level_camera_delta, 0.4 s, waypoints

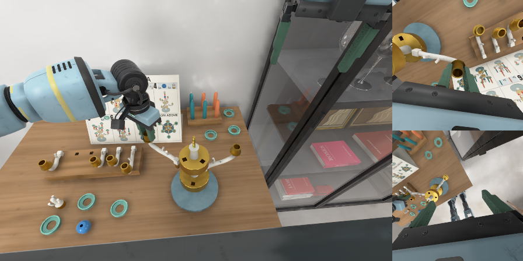R 209 161 313, 1 100 0, 97 -1 -25, 110. L -158 443 367, 0 100 0, -83 0 56, 27. Base. Camera 663, 0 75 66, 100 0 0

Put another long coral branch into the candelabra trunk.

R500500500 L529502506500504500473 B500500500
